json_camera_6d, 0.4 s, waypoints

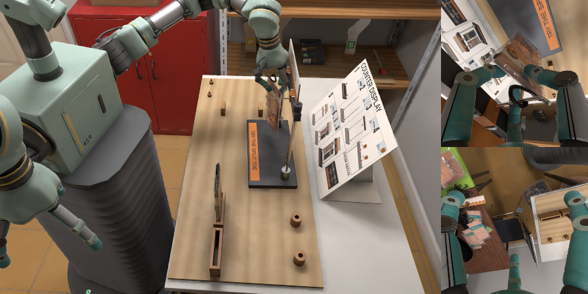R -282 139 577, 2 68 73, 75 -49 44, 142, tips 0 -82 147, 71 41 147, -71 41 147. L 179 -192 1081, 25 68 69, -97 15 20, 30, tips 0 25 147, 19 -11 146, -19 -12 146. Base. Camera 1730, -2 -68 -73
{"right": {"position": [-0.282, 0.139, 0.577], "rotation": [-0.656, -0.544, 0.523, 0.754, -0.490, 0.437], "gripper": 0.142, "thumb": [0.000, -0.082, 0.147], "index": [0.071, 0.041, 0.147], "middle": [-0.071, 0.041, 0.147]}, "left": {"position": [0.179, -0.192, 1.081], "rotation": [-0.034, 0.719, -0.694, -0.967, 0.151, 0.204], "gripper": 0.030, "thumb": [0.000, 0.025, 0.147], "index": [0.019, -0.011, 0.146], "middle": [-0.019, -0.012, 0.146]}, "base": [0.000, 0.000, 0.000]}

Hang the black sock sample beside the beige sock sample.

{"right": {"position": [-0.282, 0.139, 0.577], "rotation": [-0.656, -0.544, 0.523, 0.754, -0.491, 0.436], "gripper": 0.142, "thumb": [0.000, -0.082, 0.147], "index": [0.071, 0.041, 0.147], "middle": [-0.071, 0.041, 0.147]}, "left": {"position": [0.181, -0.194, 1.083], "rotation": [-0.031, 0.727, -0.686, -0.930, 0.230, 0.286], "gripper": 0.028, "thumb": [0.000, 0.023, 0.146], "index": [0.020, -0.012, 0.147], "middle": [-0.020, -0.011, 0.147]}, "base": [0.000, 0.000, 0.000]}
